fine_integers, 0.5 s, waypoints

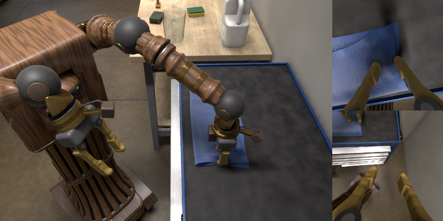R 501 -37 1147, 44 21 -87, 45 -89 1, 45. L 618 241 981, 3 4 -100, 70 -72 0, 31. Camera 804 -142 1613, -50 45 -74, 70 72 -3
50077,-3671,114726,-28561,-6776,-7567,4516,61765,24130,98083,-28928,-11697,-688,3110

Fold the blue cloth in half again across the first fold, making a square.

50180,-3645,114635,-28543,-6784,-7581,4516,61484,24391,97883,-28932,-11677,-716,1439
